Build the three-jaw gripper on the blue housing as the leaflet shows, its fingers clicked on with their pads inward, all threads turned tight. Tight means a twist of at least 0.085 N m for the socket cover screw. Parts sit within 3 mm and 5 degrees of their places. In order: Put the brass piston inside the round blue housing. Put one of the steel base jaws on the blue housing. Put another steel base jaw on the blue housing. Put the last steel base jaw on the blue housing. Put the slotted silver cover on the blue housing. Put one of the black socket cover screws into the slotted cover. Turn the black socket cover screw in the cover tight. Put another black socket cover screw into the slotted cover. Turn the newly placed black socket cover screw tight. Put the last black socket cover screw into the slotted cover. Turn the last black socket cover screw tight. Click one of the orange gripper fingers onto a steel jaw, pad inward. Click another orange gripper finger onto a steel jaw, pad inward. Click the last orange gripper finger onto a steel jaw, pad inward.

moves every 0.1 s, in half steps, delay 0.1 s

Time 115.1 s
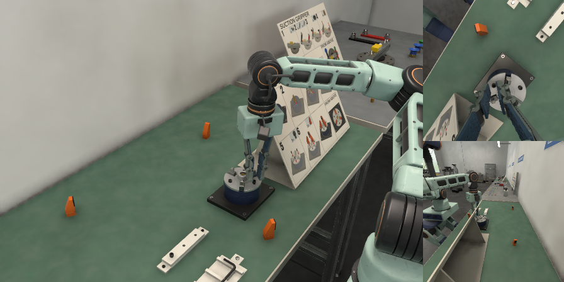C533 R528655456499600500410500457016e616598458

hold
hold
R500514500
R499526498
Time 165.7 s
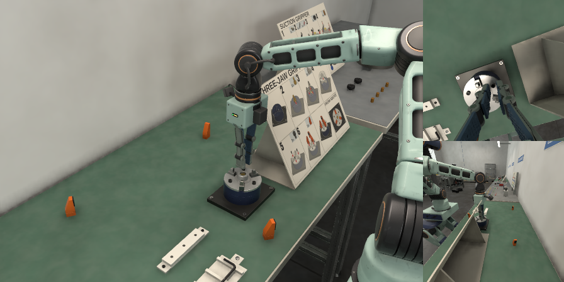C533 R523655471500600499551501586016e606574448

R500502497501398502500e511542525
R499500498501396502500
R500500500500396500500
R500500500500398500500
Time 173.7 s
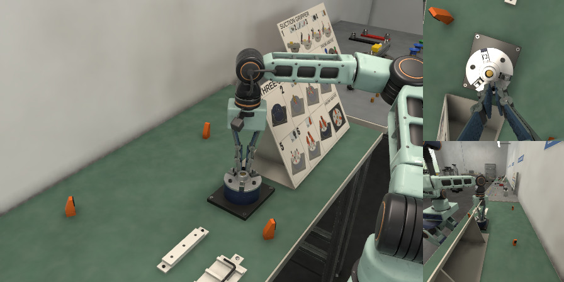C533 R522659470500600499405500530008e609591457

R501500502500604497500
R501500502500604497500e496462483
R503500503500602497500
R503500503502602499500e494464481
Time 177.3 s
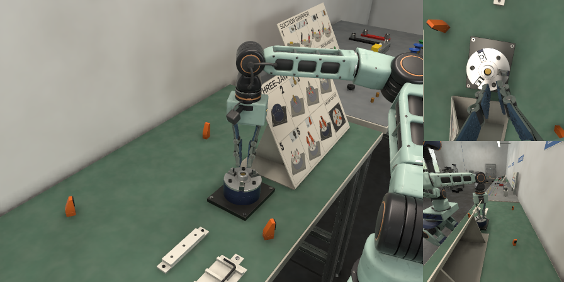C533 R523655470500600499400500505017e609594458

R500502500500404500500e499532511
R500514500500442500500
R500526500500482500500
R500522500
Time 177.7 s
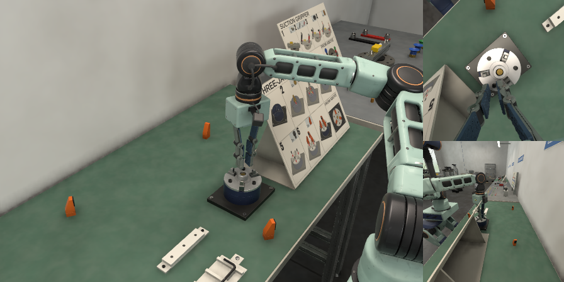C533 R523656471500600499412500452017e609599460

R500508500500500500484
hold
hold
hold
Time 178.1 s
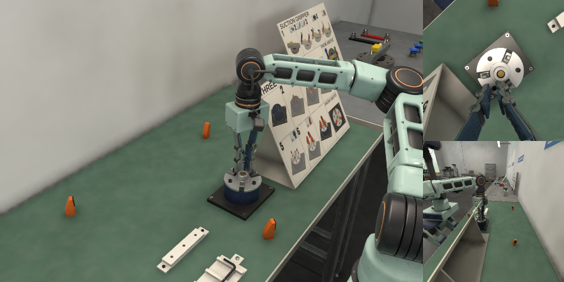C533 R523659470500600499413500451009e609600460

hold
hold
R503500500500508500500
R503500500500544500500
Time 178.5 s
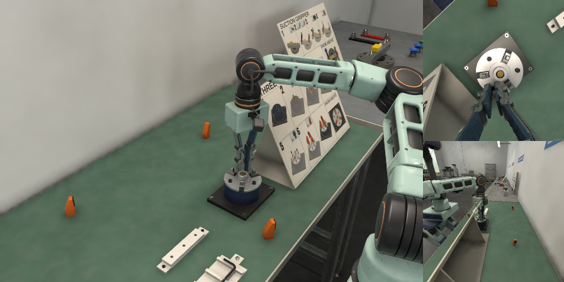C533 R523659470500600499413500451008e609600460

R501500502499582498500e499478493
R501500502500600497500
R501500502500604497500e501468489
R501500502502606499500
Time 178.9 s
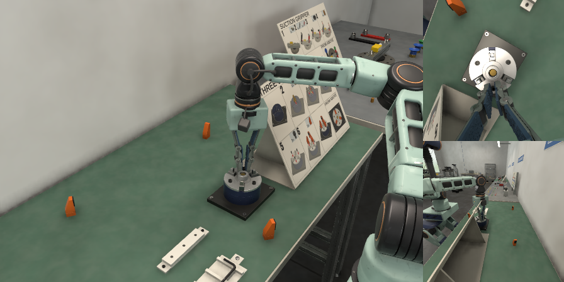C533 R522659470500600499400500500008e609596459

R501500502502606499500e500466487
R501500502500604497500
R501500502499602498500
R501500502500602500500e497464481
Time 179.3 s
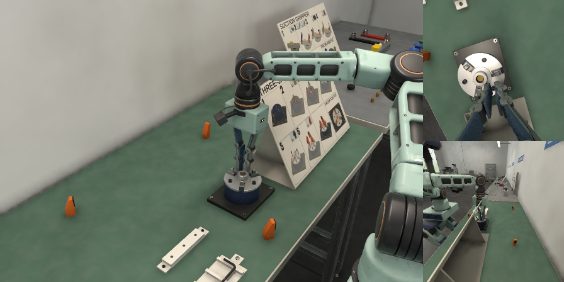C533 R522659471500600499437501578008e608587455

R501500502502604499500
R501500502500604497500e492462481
R501500502500602497500
R501500502500604497500
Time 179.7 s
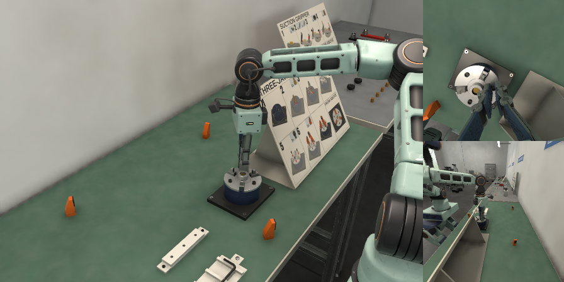C533 R522659471500600499511501599008e607578451

R501500502502604499500e489462478
R501500502502602499500
R503500503499596498500
R501500502499560498500
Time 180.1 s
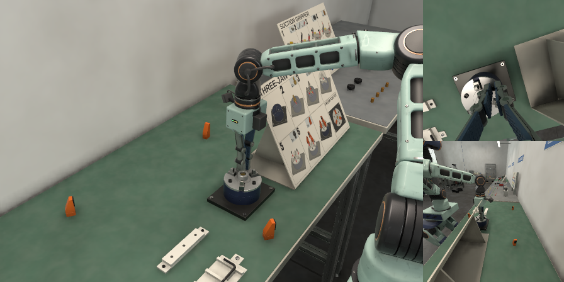C533 R522659471500600499578501563008e604570446

hold
R501500502502502499500
hold
hold
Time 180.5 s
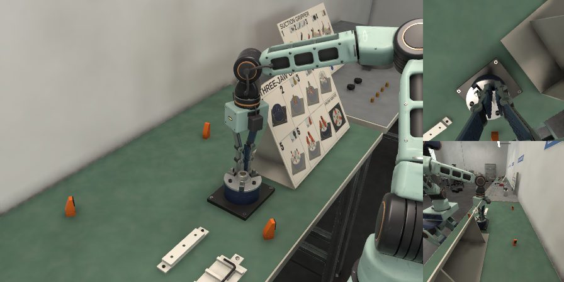C533 R522659471500600499588500548008e604569445

R501500502500498500510
R501500502500498500505
hold
hold
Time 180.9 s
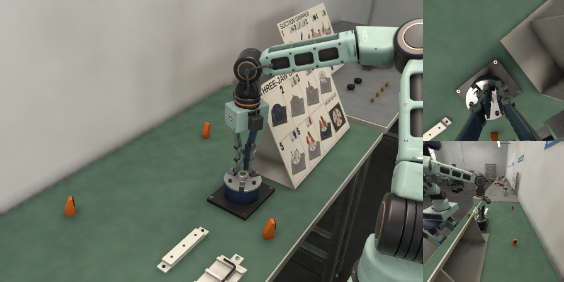C533 R523659471500600499587500549014e604569445

R500498500
R500486500
R500474500500494500500
R499478498500458500503
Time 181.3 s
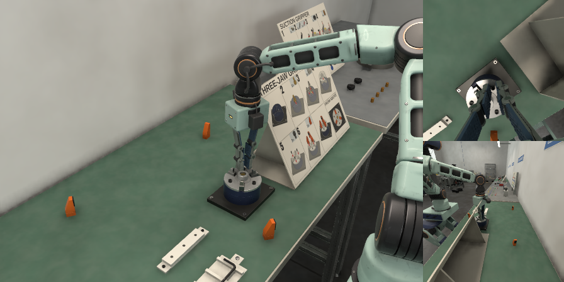C533 R523656471500600499586500551014e604568444

R500492500500418500500e514532522
R500500500501400502500e516544528
R500500500501398502500
R499500498500398500500
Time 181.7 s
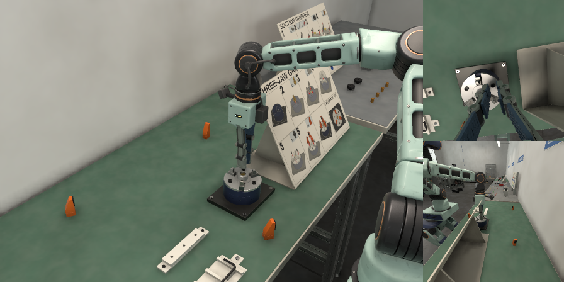C533 R523655471500600500543500590017e606574448

R499500498500398500500
R499500498500396500500e508544525
R502500499500396500500
R500502500500398500500
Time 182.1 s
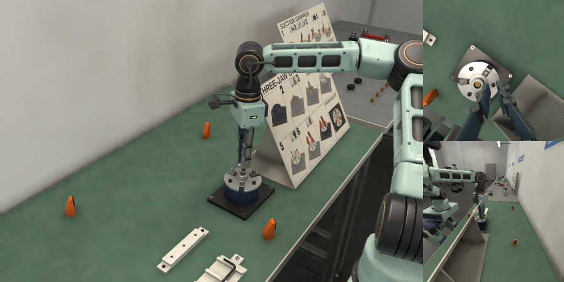C533 R523655471500600500457500590017e608585454

R500500500500398500500
R500500500500398500500e502540517
R502500499498398501500
R502502499498396501500
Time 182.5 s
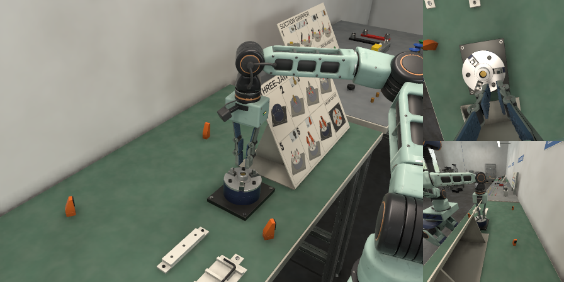C533 R523655471500600499406500534017e609593458

R500500500500396500500
R500500500500398500500e495532512
R500502500501406502500
R500516500500442500500
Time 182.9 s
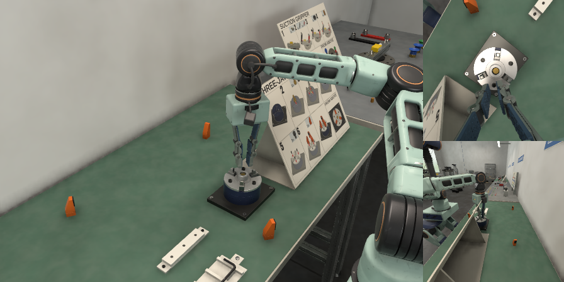C533 R523655471500600499406500467017e609598460

R500526500500480500500
R500522500
R502508499500500500484
hold
